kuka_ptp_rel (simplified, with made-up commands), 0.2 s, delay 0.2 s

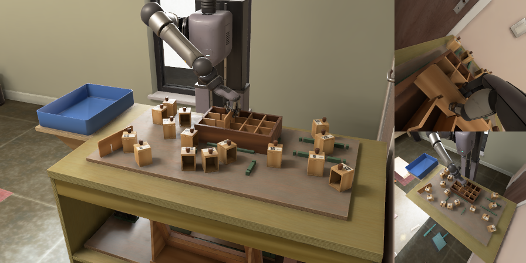R joints 117 -4 53 91 -30 -15 -35, 405 232 107, 1 9 -100, 7 99 9, 0, tips 13 31 104, 20 44 105, 6 45 105, -9 36 48. Torso joints 765. Base. Camera 1660 656 721, -81 -37 -46, -40 92 -3

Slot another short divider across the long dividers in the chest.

PTP_REL {A1 -1.67, A2 -0.56, A3 -0.74, A4 -0.74, A5 -0.40, A6 0.94, A7 -0.54}
GRIP(0.0)
